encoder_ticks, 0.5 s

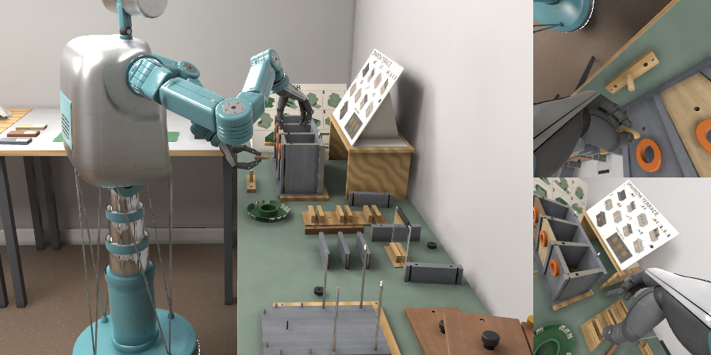R joints 58 66 -38 124 60 -87 46, 461 -311 303, 0 0 -100, 100 0 0, 60, tips 15 9 124, 24 84 126, 7 84 125. L joints 76 12 -117 105 -1 -52 -59, 455 -86 125, 88 -48 -1, 18 31 93, 5, tips 16 -36 124, 24 -57 125, 6 -55 125. Torso joints 379. Base. Camera -421 -1787 788, 44 82 -36, 88 -47 2
2703,2799,1614,3461,2727,1054,2570,60,15,9,124,24,84,126,7,84,125,2914,2180,713,3238,2038,1453,1372,5,16,-36,124,24,-57,125,6,-55,125,379,0,0,2048

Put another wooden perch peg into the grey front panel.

2703,2798,1613,3461,2726,1054,2570,60,15,9,124,24,84,126,6,84,125,2866,2152,722,3116,2015,1534,1348,0,15,-47,120,23,-53,124,6,-48,122,380,0,0,2048
